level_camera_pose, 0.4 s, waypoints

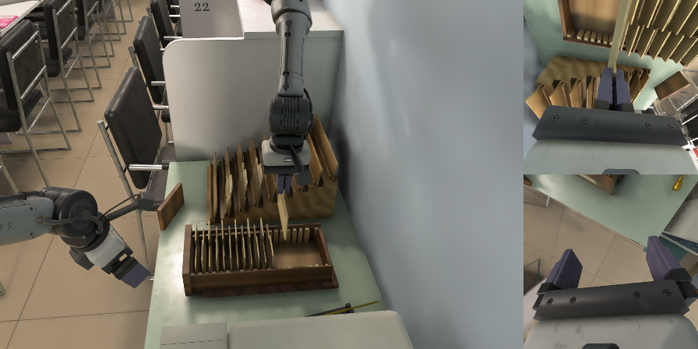R -243 582 496, 29 92 26, 66 0 -75, 94. L 54 567 701, -3 100 0, -99 -2 -10, 3. Base. Camera 780, 1 61 79, 100 -1 0
R439646374529592526566500425094 L514642425497600500401498490003 B500500500

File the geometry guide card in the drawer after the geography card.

R439646374529592526565500424094 L510652419499600500400499490000
